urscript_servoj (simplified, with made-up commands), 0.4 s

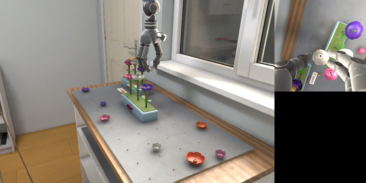R joints 108 23 -118 97 -67 13 -31, 798 -77 220, 1 0 -100, -97 -25 -1, 38, tips 0 -31 177, 15 29 178, -15 29 178. Torso joints 796. Base. Camera 261 -943 469, 44 83 -35, 88 -47 0
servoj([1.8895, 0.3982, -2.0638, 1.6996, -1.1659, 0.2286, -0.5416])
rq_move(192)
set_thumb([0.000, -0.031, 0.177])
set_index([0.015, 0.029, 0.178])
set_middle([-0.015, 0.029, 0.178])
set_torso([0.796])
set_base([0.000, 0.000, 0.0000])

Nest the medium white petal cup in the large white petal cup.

servoj([1.9395, 0.4651, -2.0483, 1.8864, -1.1759, 0.2139, -0.4729])
rq_move(216)
set_thumb([0.000, -0.027, 0.176])
set_index([0.015, 0.026, 0.177])
set_middle([-0.015, 0.025, 0.177])
set_torso([0.795])
set_base([0.000, 0.000, -0.0001])
